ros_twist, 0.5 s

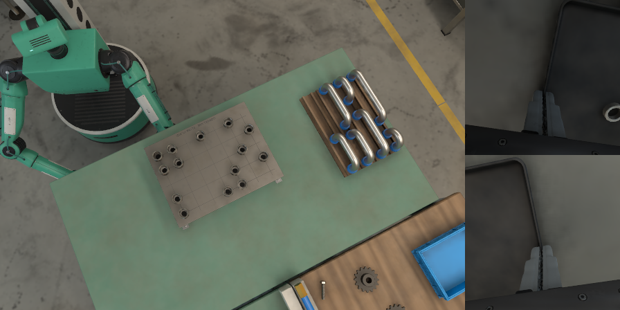R 544 -117 23, -1 -1 -100, 0 -100 1, 3. L 542 170 20, 0 0 -100, -1 -100 0, 3. Base. Camera 915 709 2081, -24 1 -97, 8 100 -1

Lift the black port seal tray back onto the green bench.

right_twist: {linear: {x: -0.033, y: 0.001, z: 0.046}, angular: {x: 0.00, y: 0.00, z: 0.00}}
right_gripper: {position: 0.000}
left_twist: {linear: {x: -0.033, y: 0.001, z: 0.046}, angular: {x: 0.00, y: 0.00, z: 0.00}}
left_gripper: {position: 0.000}
cmd_vel: {linear: {x: 0.000, y: 0.000}, angular: {z: 0.000}}
